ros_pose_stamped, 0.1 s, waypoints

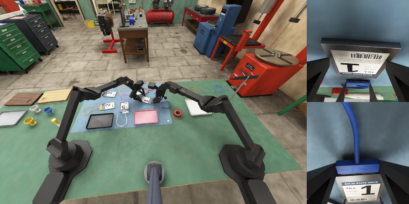R 498 7 824, 10 42 -90, -96 27 2, 45. L 522 106 824, -19 -64 -74, 96 -28 -1, 62. Camera -82 2 1466, 66 2 -75, 3 -100 0
right_pose: {position: {x: 0.4978, y: 0.0069, z: 0.8239}, orientation: {x: -0.588, y: 0.777, z: 0.140, w: 0.172}}
right_gripper: {position: 0.0450}
left_pose: {position: {x: 0.5215, y: 0.1062, z: 0.8237}, orientation: {x: 0.745, y: 0.563, z: -0.289, w: 0.212}}
left_gripper: {position: 0.0623}

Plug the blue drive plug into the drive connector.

right_pose: {position: {x: 0.4991, y: 0.0098, z: 0.8230}, orientation: {x: -0.589, y: 0.776, z: 0.137, w: 0.177}}
right_gripper: {position: 0.0407}
left_pose: {position: {x: 0.5214, y: 0.1063, z: 0.8238}, orientation: {x: 0.745, y: 0.564, z: -0.287, w: 0.209}}
left_gripper: {position: 0.0630}
